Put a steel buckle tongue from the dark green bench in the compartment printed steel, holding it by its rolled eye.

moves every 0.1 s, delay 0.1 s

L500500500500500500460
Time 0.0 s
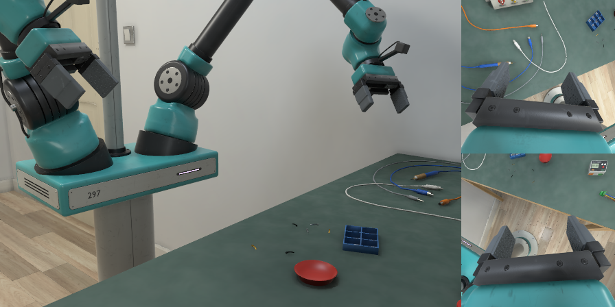C514 R447517415568573489479505402094 L593533508518574435406492466094

L497500496500501500460
L492500489499502500460
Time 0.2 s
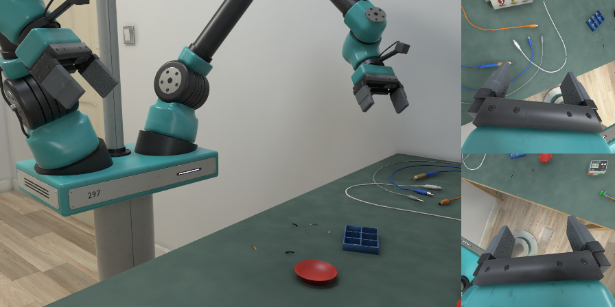C514 R447517415568573489479505402094 L593533508518574435406492466086

L485501479499503499464
L479501471499505499500
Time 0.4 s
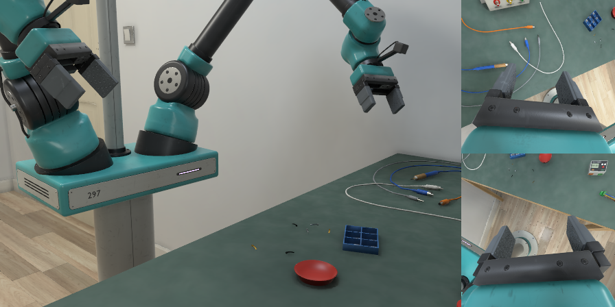C514 R447517415568573489479505402094 L591534505517573434406492467068

L474502464498507499500
L471503460497508499500
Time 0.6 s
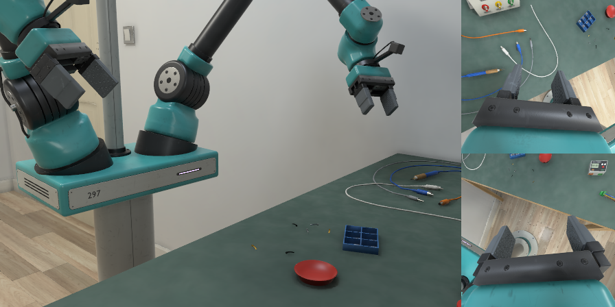C514 R447517415568573489479505402094 L585534498515572433404493472050

L468504456497509499500
L468504456496510499500
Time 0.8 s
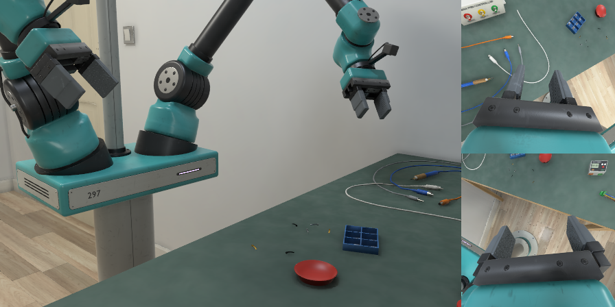C514 R447517415568573489479505402094 L579535488511571430403493478046

L467506455496511499500
L468507456496511499500
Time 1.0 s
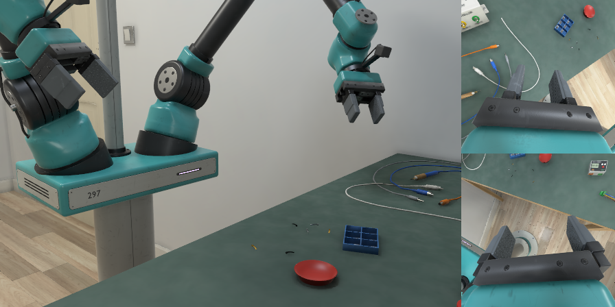C514 R447517415568573489479505402094 L572536478506569428401494486046

L468509456496511499500
L469511457496511499500
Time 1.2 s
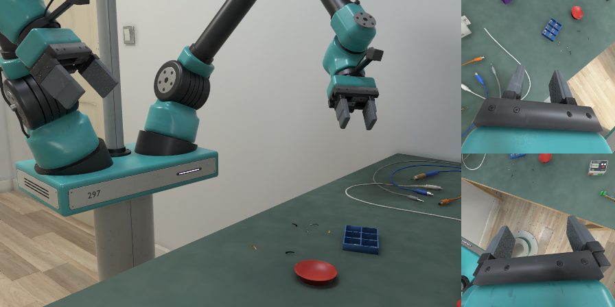C514 R447517415568573489479505402094 L565538469501567426400494494046

L469513457496511499500
L469515458496511498500
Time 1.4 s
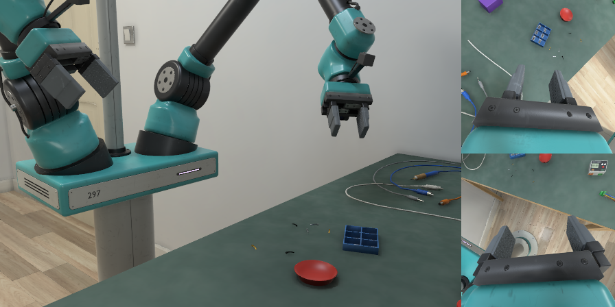C514 R447517415568573489479505402094 L558540459495565424400495502046

L470518459496510498500
L471521460497510499500
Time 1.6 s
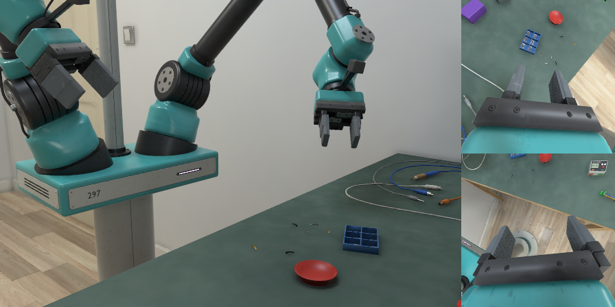C514 R447517415568573489479504402094 L551544450490563423401497510046

L473525463497509499500
L474529464497508499500
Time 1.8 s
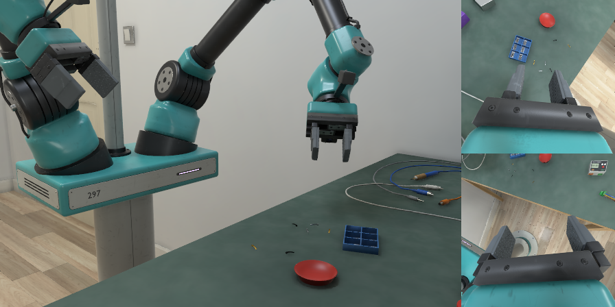C514 R447517415568573489479504402094 L545549441485562423402498518046

L479531470497507500500
L483531476498505500500
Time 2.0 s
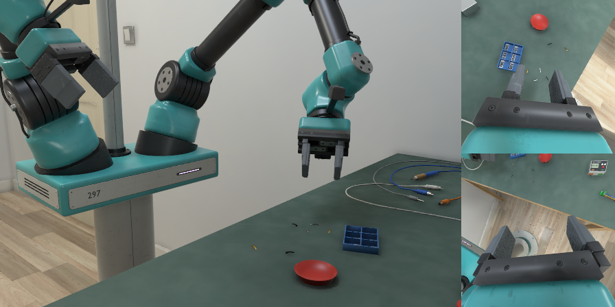C514 R447517415568573489479505402094 L539555434481561423403499523046

L489525484
L494518491
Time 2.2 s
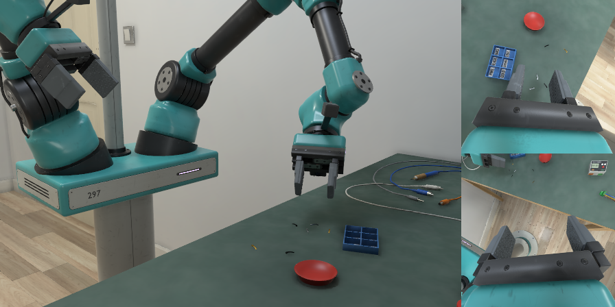C514 R447517415568573489479505402094 L536562429479560423404500526046

L498510496
L499505498
